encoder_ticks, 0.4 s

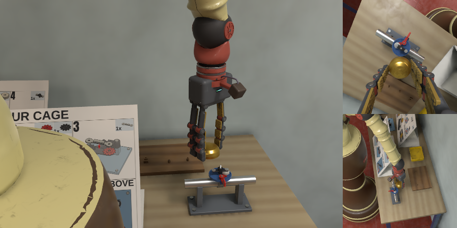R joints 15 24 39 94 2 22 -79, 531 -130 147, 1 1 -100, -88 48 -1, 56. Torso joints 411. Camera -101 -314 516, 84 37 -40, 40 -92 -2
2220,2320,2492,3118,2074,2300,1152,56,411

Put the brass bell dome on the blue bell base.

2275,2312,2503,3133,2050,2285,1012,50,411
